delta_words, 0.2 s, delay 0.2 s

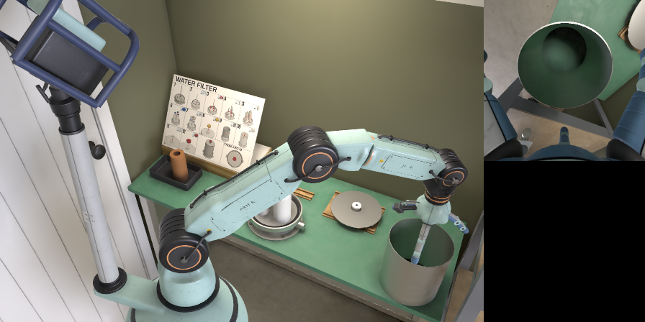R 459 978 786, 0 100 1, 50 -1 87, 142, tips 0 -109 127, 94 54 130, -96 55 129. Base. Camera 1203, -3 65 76, 100 5 0

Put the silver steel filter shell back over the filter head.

R right 1 down 36 away 1t500500500i501501499m500501499 B500500500
